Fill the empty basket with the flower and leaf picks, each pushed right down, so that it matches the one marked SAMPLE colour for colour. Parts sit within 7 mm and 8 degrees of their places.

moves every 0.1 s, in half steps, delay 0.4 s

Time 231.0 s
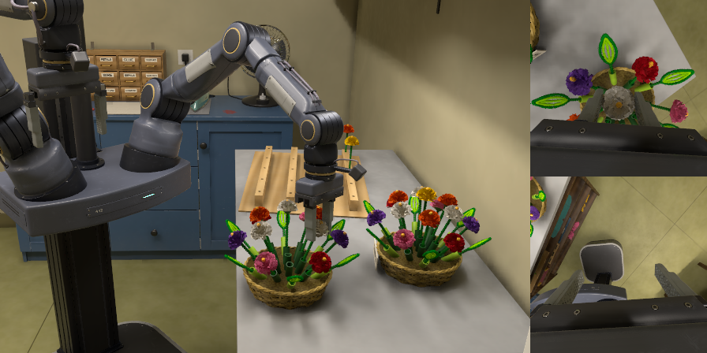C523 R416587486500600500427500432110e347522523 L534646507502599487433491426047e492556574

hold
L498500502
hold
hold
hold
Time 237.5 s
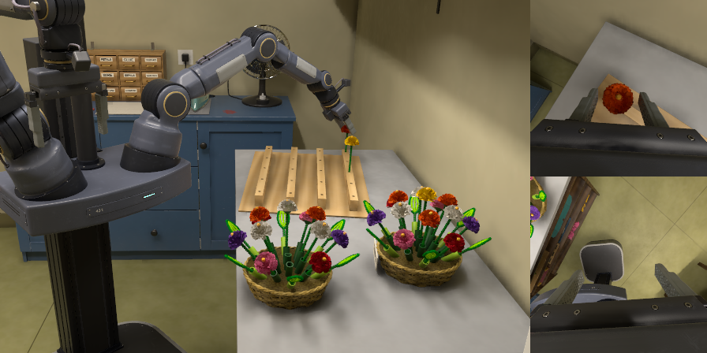C523 R416587486500600500427500432110e347522523 L584655723553581525542500409062e500572664

L498498500500500500460
L498496500500500498460
L498496500500500498460
L496498501500500500490
L498498498500500500490
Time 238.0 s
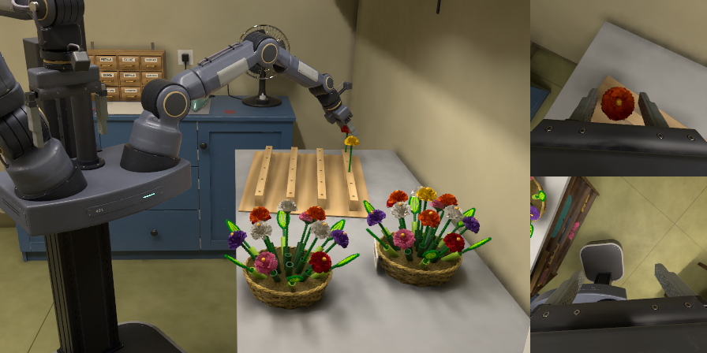C523 R416587486500600500427500432110e347522523 L585656724553581525542500409062e501573664

L498498498500500500490
hold
hold
hold
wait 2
L498474500
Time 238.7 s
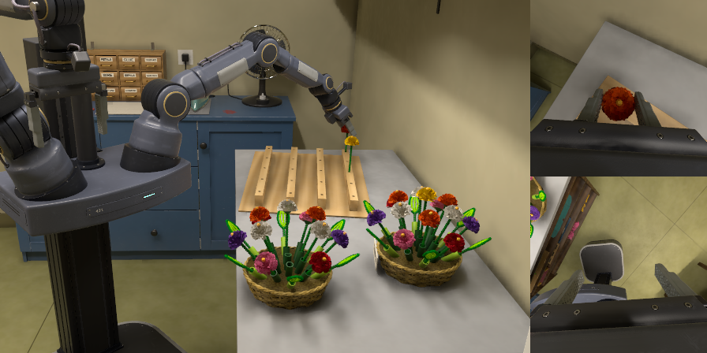C523 R416587486500600500427500432110e347522523 L585656724553581525542500409047e500573664

L498450500
L496426499
L497412497
L498402492
L498396480500502500500
L498410453502504502500
L499424429502504502500
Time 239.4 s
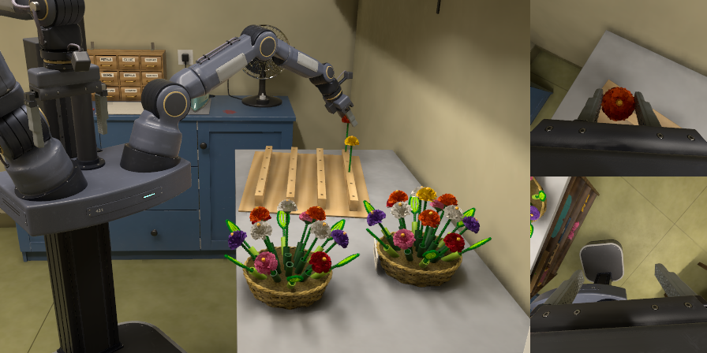C523 R416587486500600500427500432110e347522523 L585644724554581525542500409047e499568662

L501436410502504502500
L501446402502506502500
L500456398502508502500
L498462398502508502500
L497464394504508501500
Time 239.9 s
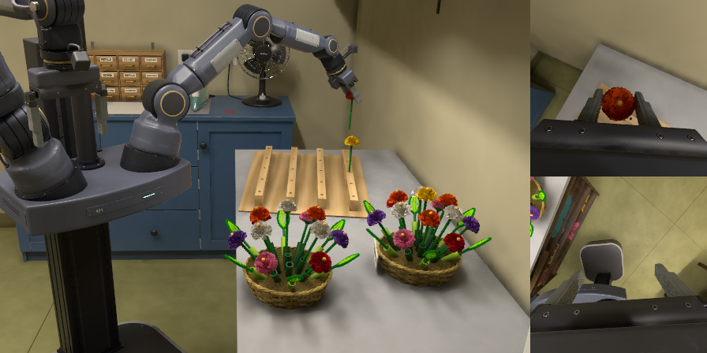C523 R416587486500600500427500432110e347522523 L585619709554581525539502408047e493549650

L497468392504508501500
L497472394502508502500
L497474392503508503500
L495476395505508503500
L492476391504508501500
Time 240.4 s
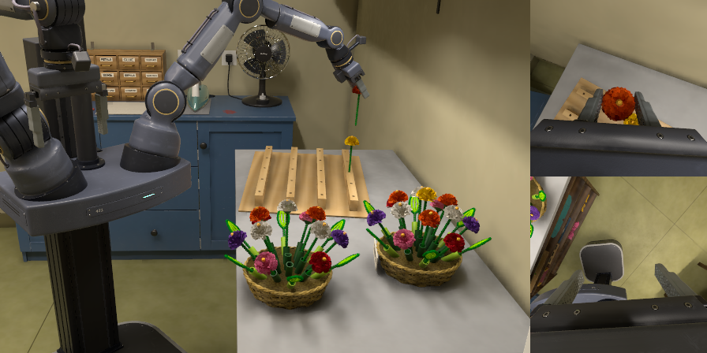C523 R416587486500600500427500432110e347522523 L586610681555580524533506406047e486536636

L491478392504508501500
L489480392502508502500
L489484394502508502500
L487484394504508501500
L484484391504508501500
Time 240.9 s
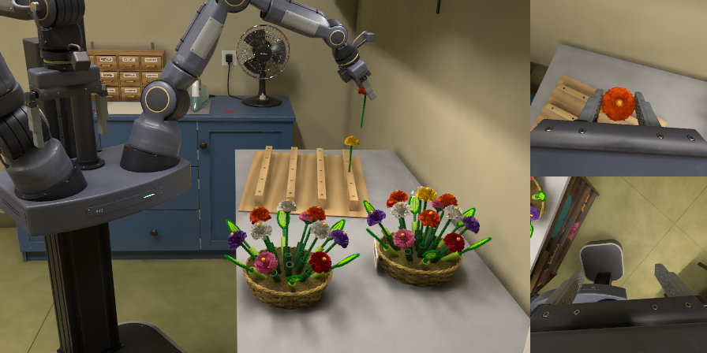C523 R416587486500600500427500432110e347522523 L585603651555580523525510404047e479530627

L482484391502508502500
L479488396503508503500
L478490392505508503500
L476490391504508501500
L474490393504508501500
